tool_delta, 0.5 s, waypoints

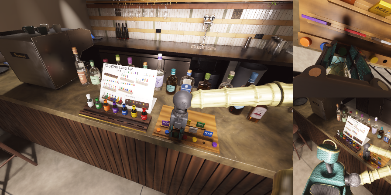R 163 573 449, 1 100 -1, 95 -1 -32, 40. Base. Head -16 36. Camera 616, 0 59 81, 100 0 0

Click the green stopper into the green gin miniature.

R501500500500500500472 B500500500
